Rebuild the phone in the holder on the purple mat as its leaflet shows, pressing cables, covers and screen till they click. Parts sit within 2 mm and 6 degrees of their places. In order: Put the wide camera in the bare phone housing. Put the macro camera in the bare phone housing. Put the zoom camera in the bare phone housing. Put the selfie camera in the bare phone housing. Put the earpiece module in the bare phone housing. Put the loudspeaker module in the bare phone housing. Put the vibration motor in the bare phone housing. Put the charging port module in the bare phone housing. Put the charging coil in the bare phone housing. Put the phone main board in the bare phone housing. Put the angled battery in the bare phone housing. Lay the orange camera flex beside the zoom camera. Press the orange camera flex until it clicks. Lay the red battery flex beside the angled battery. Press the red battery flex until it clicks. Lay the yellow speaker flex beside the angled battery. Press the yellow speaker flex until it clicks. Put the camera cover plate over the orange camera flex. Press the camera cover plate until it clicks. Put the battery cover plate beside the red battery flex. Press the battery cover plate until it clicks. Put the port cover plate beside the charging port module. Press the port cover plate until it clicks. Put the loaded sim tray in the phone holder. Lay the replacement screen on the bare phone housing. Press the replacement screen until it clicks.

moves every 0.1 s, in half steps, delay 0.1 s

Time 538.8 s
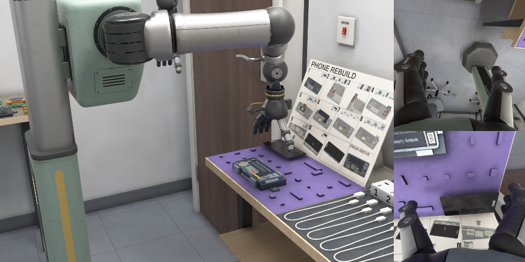C520 R561643623500600502461498592126t500408634i523591636m500591635r477591635e548541553 L476593699500600500539500408126t500576645i523426647m500426647r477426647e408511723

R534516540500500500500
R525518529500500500500
R516522518
R509518508
hold
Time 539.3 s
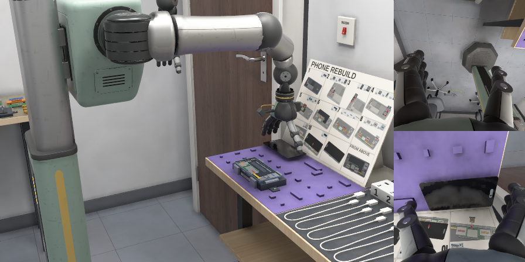C520 R569648632499600502461498592126t500407633i523591636m500591635r477592635e543546568 L476593699500600500539500408126t500576645i523426647m500426647r477426647e408511723

R499500499
hold
hold
R500510497
R500522497
R498522496
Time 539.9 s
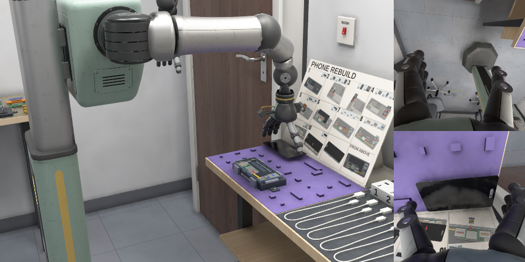C520 R569650632499600502461498592126t500407633i523591636m500591635r477592635e542548569 L475593699500600500539500408126t500576645i523426647m500426647r477426647e408511723

R498514496501498501500
R497508497
R499502499500500500500
hold
hold
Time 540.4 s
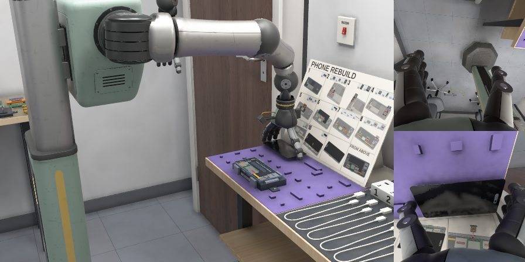C520 R569654632499600502461497592126t500407633i523591636m500591635r477592635e541550570 L476593699500600500539500408126t500576645i523426647m500426647r477426647e408511723

R498498496
hold
Rt500502502i500495503m500497502r500497502
Rt500506505i500492506m500493505r500493505
Rt500509507i500489507m500490507r500490507
